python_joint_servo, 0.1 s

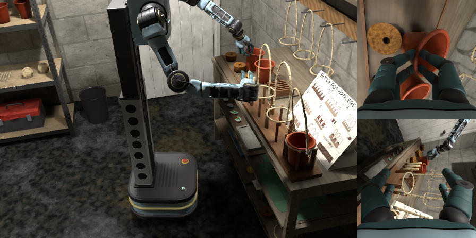R joints 20 31 -15 68 102 -88 -85, 475 -177 1012, -3 92 -38, 18 38 91, 100, tips 19 -58 131, 19 58 131, -19 58 131, -19 -58 131. L joints 51 53 -86 70 44 -42 -108, 557 426 881, 41 23 -88, 76 44 47, 3, tips 19 11 131, 19 -8 131, -19 -9 131, -19 9 131. Torso joints 877. Base. Camera 315 -1702 1931, -9 80 -59, 100 6 -7
right.servo_j([0.356, 0.545, -0.268, 1.195, 1.778, -1.540, -1.482])
right.gripper.move(0.100)
right.move_thumb(0.019, -0.058, 0.131)
right.move_index(0.019, 0.058, 0.131)
right.move_middle(-0.019, 0.058, 0.131)
right.move_ring(-0.019, -0.058, 0.131)
left.servo_j([0.899, 0.917, -1.508, 1.215, 0.763, -0.740, -1.886])
left.gripper.move(0.003)
left.move_thumb(0.019, 0.011, 0.131)
left.move_index(0.019, -0.008, 0.131)
left.move_middle(-0.019, -0.009, 0.131)
left.move_ring(-0.019, 0.009, 0.131)
torso.move(0.877)
base.move(0.000, 0.000, 0.000)

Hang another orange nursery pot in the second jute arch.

right.servo_j([0.355, 0.545, -0.268, 1.197, 1.778, -1.540, -1.481])
left.servo_j([0.959, 1.022, -1.482, 1.384, 0.797, -0.846, -1.905])
left.gripper.move(0.000)
left.move_thumb(0.019, 0.007, 0.129)
left.move_index(0.019, -0.002, 0.128)
left.move_middle(-0.019, -0.002, 0.128)
left.move_ring(-0.019, 0.001, 0.128)
